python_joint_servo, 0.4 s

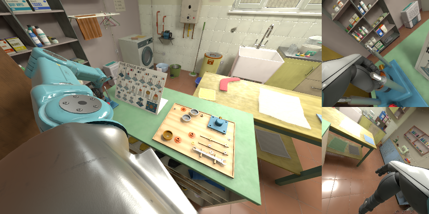R joints 94 102 -82 129 -110 70 -135, 371 -450 1142, 0 0 -100, 97 -24 0, 96, tips 15 -12 123, 21 106 124, 4 106 125. L joints 67 102 -109 64 72 -51 100, 107 831 957, 0 0 -100, 48 -88 0, 13, tips 14 -34 124, 24 -62 125, 6 -62 125. Torso joints 398. Base. Head 53 45. Camera 90 65 1458, 43 57 -70, 80 -60 0
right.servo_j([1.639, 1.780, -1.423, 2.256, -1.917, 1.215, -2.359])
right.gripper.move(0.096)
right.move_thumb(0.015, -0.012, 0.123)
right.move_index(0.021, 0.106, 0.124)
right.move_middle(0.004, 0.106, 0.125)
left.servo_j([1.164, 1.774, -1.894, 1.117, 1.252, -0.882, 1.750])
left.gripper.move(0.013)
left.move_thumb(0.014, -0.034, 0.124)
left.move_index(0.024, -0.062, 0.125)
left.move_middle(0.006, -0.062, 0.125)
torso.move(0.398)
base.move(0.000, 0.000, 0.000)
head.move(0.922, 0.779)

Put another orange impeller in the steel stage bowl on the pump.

left.servo_j([1.164, 1.775, -1.893, 1.118, 1.251, -0.883, 1.750])
left.gripper.move(0.018)
left.move_thumb(0.014, -0.032, 0.124)
left.move_index(0.024, -0.065, 0.125)
left.move_middle(0.006, -0.064, 0.125)
